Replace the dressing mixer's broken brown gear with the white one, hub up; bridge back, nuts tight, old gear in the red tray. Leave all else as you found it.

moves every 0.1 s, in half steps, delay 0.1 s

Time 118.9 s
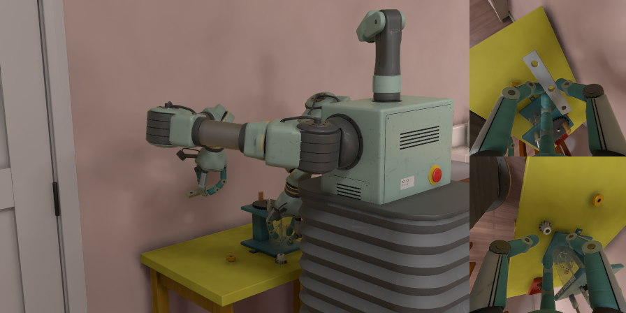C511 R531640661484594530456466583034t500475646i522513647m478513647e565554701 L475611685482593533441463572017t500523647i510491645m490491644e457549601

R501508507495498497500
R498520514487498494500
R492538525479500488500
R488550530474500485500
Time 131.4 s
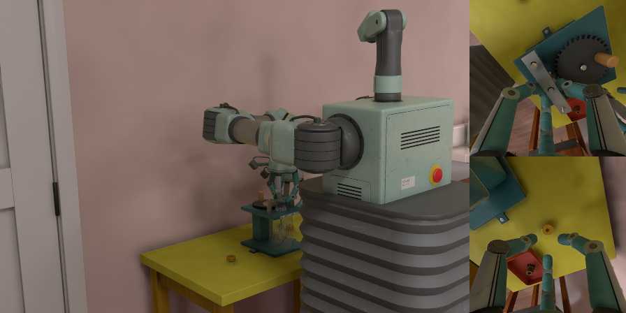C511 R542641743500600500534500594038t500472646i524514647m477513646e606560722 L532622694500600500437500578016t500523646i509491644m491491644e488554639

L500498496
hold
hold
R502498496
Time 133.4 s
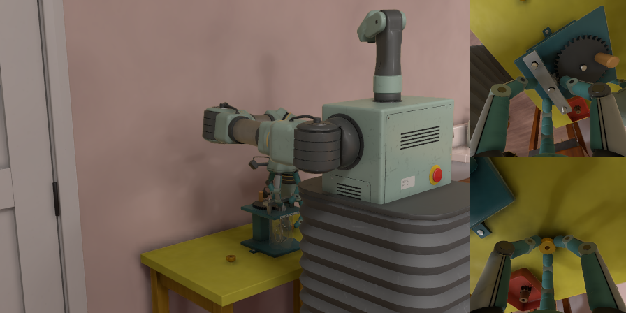C511 R542658743500600500534500594024t500479646i517510647m483510646e603571720 L532622694500600500437500578041t500531647i524486646m477486646e488554639

Rm509495495
Ri492496496m508496496 Li501500500
Rm507496497
R500494496 L502498496
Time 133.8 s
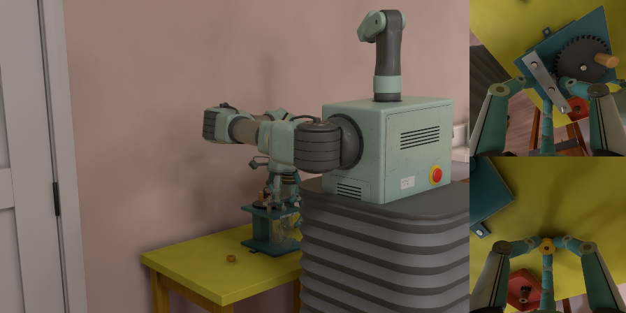C511 R542658743500600500534500594022t500479645i516509645m484509645e603571720 L532622694500600500437500578043t500530647i526485646m475485647e488554639

R498494495t500506498 L502498496
R498494495
hold
hold
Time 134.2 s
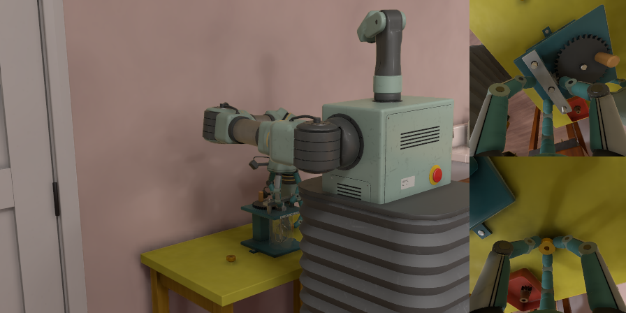C511 R542658743500600500534500594022t500479645i515509645m484509645e603571720 L532622694500600500437500578043t500530647i526485646m475485647e489554639

R500474496500498500500 L500476496
R500452491502494501500 L500454496500498500500
R500422482505478503500 L492430489504490500500
R502408468509458504500 L482422482511480501500
R501400456513438506500 L463434467520460500500
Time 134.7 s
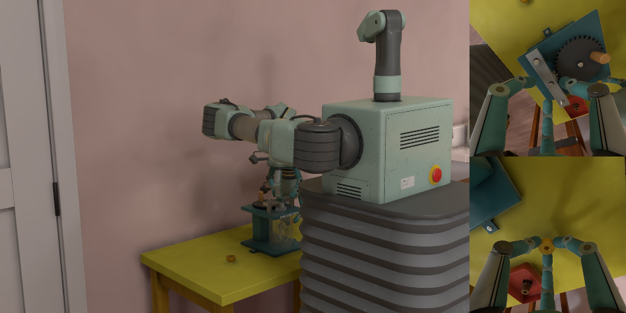C511 R541652742499600501530499595022t500479645i515509645m484509645e605566721 L532616694500600500436500577043t500530647i526485646m475485647e488551638

R499402446513426506500 L446450455527442499500
R497406441514422504500 L431470445528428498500
R497410437513420502500i493495497 L425478443527422495500
R497416432510418498500 L424488442520420492500
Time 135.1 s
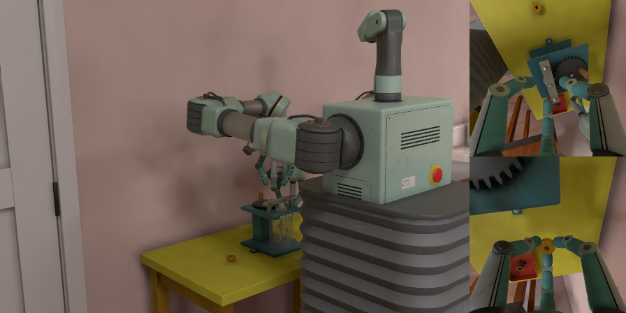C511 R541635734494600507490492599022t500479645i515509645m484509645e611554723 L524607688498599514417491554043t500530647i526485646m475485647e477547629

R498420430507418494500 L425496443514418489500
R498426424502418490500 L432512448509418486500
R497430419499418488500 L439530456506418487500
R496434416496418485500 L449554463505418485500
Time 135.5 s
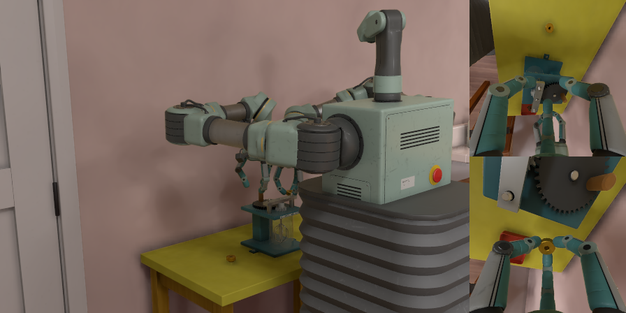C511 R540622723492599509445488582022t500479645i516509646m484509645e613543722 L511606679495597522401493508043t500530647i526485646m475485647e465551615

R494438415493420486500 L457570469507418486500
R494448420493426488500 L465582472507418486500
R497464428492434489500 L468586474507418486500
R500492449493454492500 L468586474510418485500
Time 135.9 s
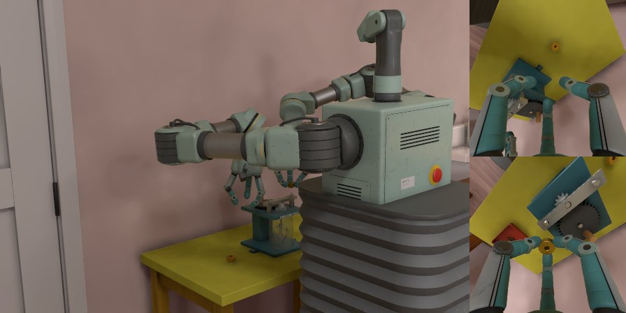C511 R539611708497600504412496548022t500479645i516509646m484509645e608534719 L503617673493597522408502460043t500530647i526485646m475485647e461563608

R500514471495474496500 L470586475510418485500
R501520489 L472580476510422485500
L475574479509430486500
R501502498 L479556483507446490500
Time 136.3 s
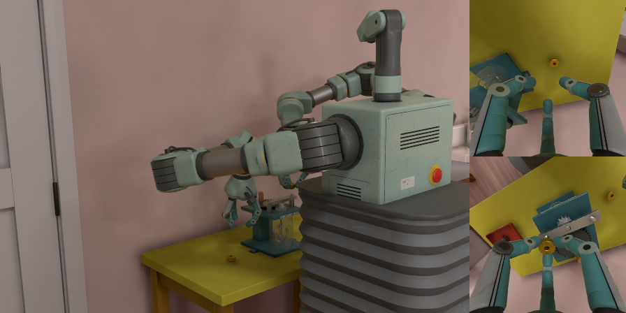C511 R539612702500600500404500528022t500479645i516509646m484509645e605534718 L496634669491597523442514419043t500530647i526485646m475485647e460581599

R503500499500500500500 L486540487505462494500
L493520492504478497500
R503498499
hold
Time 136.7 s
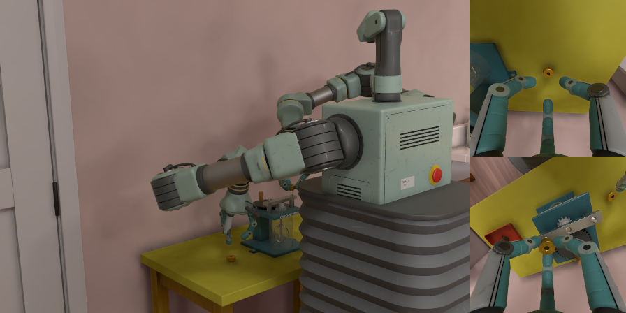C511 R539613702500600500404500528022t500479645i516509646m484509645e605534718 L494641667489597523462518409043t500530647i526485646m475485647e460587596

hold
hold
hold
hold
R503498499 L503496499
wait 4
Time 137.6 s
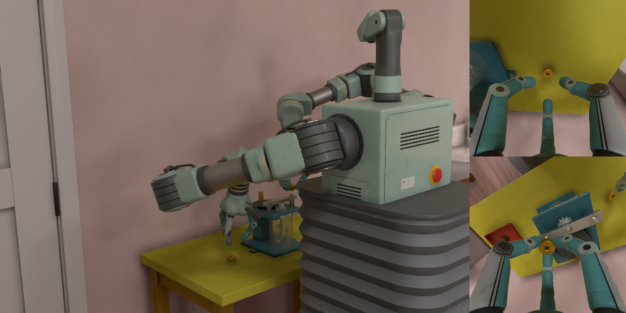C511 R539613702500600500404500528022t500479645i516509646m484509645e605534718 L494641667489597523463518409043t500530647i526485646m475485647e460587596

R503500499
R504502502
R504506502 L503498499
R503506499
R501508498
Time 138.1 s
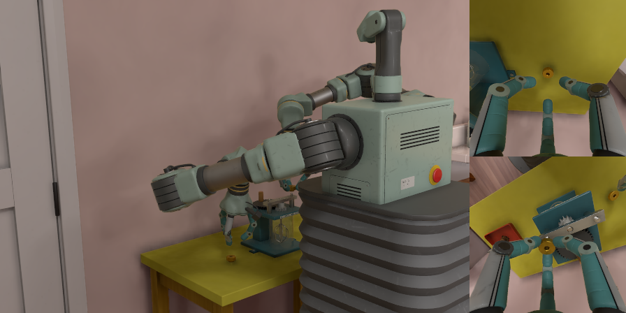C511 R539614703500600500404500528022t500479645i516509646m484509645e605534718 L494641667489597524463518409043t500530647i526485646m475485647e460587596

R501508498 L501498498
R501508498
R501508498
R502508496
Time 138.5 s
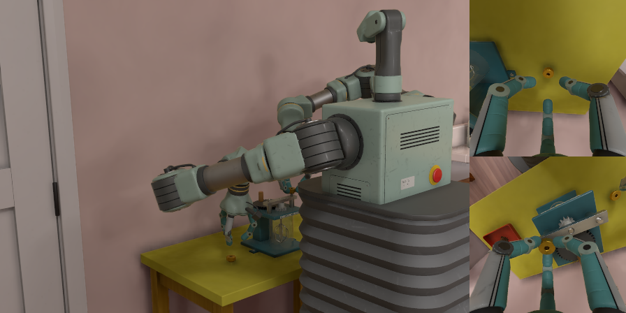C511 R539616703500600500404500528022t500479645i516509646m484509645e605535719 L494641667489597523463518409043t500530647i526485646m475485647e460587596

R504508497
hold
R503502499
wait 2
R503500499500516500500 L498504504495500497500t500498499i498501499m502501499
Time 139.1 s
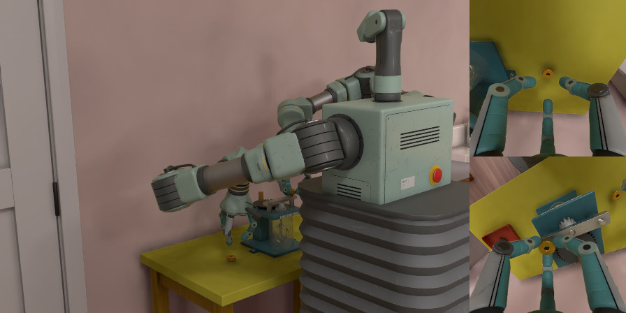C511 R539617702500600500404500528022t500479645i516509645m484509645e605536719 L494641667489597524463518409043t500530647i526485646m475485647e460587596

R505500498500536500500 L496510509488498492500t500494498i494504498m506504498
R505500498500572500500 L492520516479498488500t500499500i499501500m501501500
R505502498500604500500 L491530520474496485500t500497499i496502499m504502499
R504502497500626500500 L492540521471496486500t500502501i502499501m498499501
